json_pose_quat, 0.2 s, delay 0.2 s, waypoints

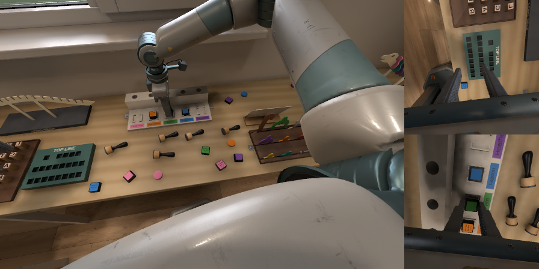R 574 -42 44, 1 -1 -100, -98 21 -1, 32. L 442 401 186, 0 -1 -100, 98 -17 0, 50. Base. Camera 119 -22 547, 49 -19 -85, -35 -94 0
{"right": {"position": [0.574, -0.042, 0.044], "rotation": [0.001, -0.628, 0.778, -0.004], "gripper": 0.032}, "left": {"position": [0.442, 0.401, 0.186], "rotation": [0.002, 0.766, 0.643, -0.002], "gripper": 0.050}, "base": [0.000, 0.000, 0.000]}

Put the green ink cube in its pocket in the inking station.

{"right": {"position": [0.575, -0.044, 0.043], "gripper": 0.028}, "left": {"rotation": [0.002, 0.770, 0.638, 0.001]}}
